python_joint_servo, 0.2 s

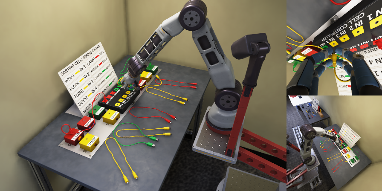R joints -8 24 119 -64 26 10, 875 -21 109, 43 -33 -84, 59 81 -1, 5, tips 18 -10 147, 18 10 147, -18 12 147, -18 -12 147. Torso joints 345. Base. Camera 270 1028 930, 35 -72 -60, -91 -42 -2
arm.servo_j([-0.134, 0.419, 2.079, -1.109, 0.448, 0.171])
arm.gripper.move(0.005)
arm.move_thumb(0.018, -0.010, 0.147)
arm.move_index(0.018, 0.010, 0.147)
arm.move_middle(-0.018, 0.012, 0.147)
arm.move_ring(-0.018, -0.012, 0.147)
torso.move(0.345)
base.move(0.000, 0.000, 0.000)

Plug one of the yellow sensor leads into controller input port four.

arm.servo_j([-0.133, 0.420, 2.080, -1.112, 0.447, 0.174])
arm.move_thumb(0.018, -0.011, 0.147)
arm.move_middle(-0.018, -0.010, 0.136)
arm.move_ring(-0.018, 0.010, 0.137)
